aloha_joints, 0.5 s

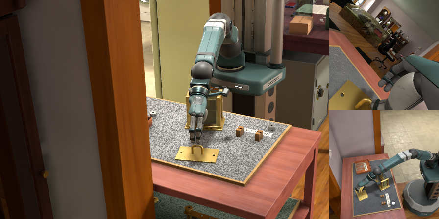R joints -24 51 54 17 -1, 802 344 78, 31 13 -94, 86 39 34, 27, tips 15 26 124, 21 68 125, 4 68 125. Torso joints 479. Base. Camera 2008 1218 897, -69 -58 -43, -62 78 -5
[-0.415, 0.898, 0.944, 0.305, -0.010, 0.28, 0.015, 0.026, 0.124, 0.021, 0.068, 0.125, 0.004, 0.068, 0.125, 0.479, 0.000, 0.000, 0.000]

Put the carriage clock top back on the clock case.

[-0.414, 0.912, 0.975, 0.256, -0.009, 0.29, 0.015, 0.026, 0.124, 0.021, 0.068, 0.125, 0.004, 0.068, 0.125, 0.479, 0.000, 0.000, 0.000]
